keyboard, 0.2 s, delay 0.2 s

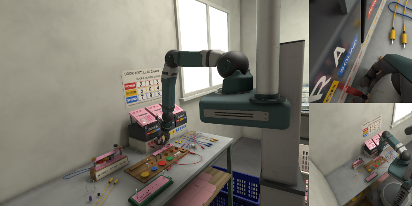R -26 488 1083, -69 72 -6, 58 61 54, 11, tips 17 28 107, 18 66 108, 6 44 72. Camera 527, -2 18 98, 99 10 0

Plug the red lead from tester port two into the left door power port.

> d18 r12 s10 e1 x1
